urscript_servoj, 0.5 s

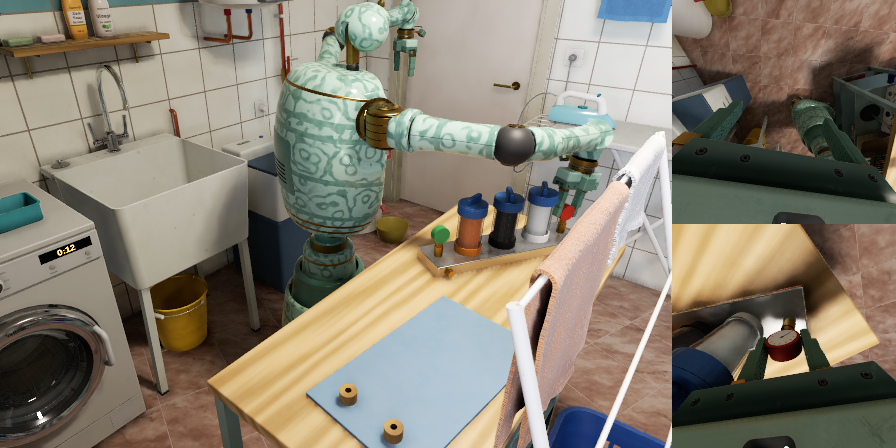R joints 101 56 -99 70 -123 115 68, 524 -448 942, -17 -1 -99, 99 -4 -17, 45. L joints 142 60 -114 83 159 -135 71, 482 425 1168, 0 0 -100, 0 -100 0, 110. Torso joints 295. Base. Camera -469 -1319 1539, 31 82 -47, 93 -36 -1
servoj([1.7648, 0.9825, -1.7208, 1.2267, -2.1444, 1.9987, 1.1830]) # right
rq_move(152) # right
servoj([2.4766, 1.0477, -1.9895, 1.4468, 2.7741, -2.3546, 1.2466]) # left
rq_move(0) # left
set_torso([0.295])
set_base([0.000, 0.000, 0.0000])

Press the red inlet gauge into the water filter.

servoj([1.7702, 0.9764, -1.7258, 1.2134, -2.1403, 2.0137, 1.1669]) # right
rq_move(116) # right
servoj([2.4748, 1.0481, -1.9891, 1.4470, 2.7727, -2.3533, 1.2457]) # left
set_base([0.000, 0.000, 0.0003])
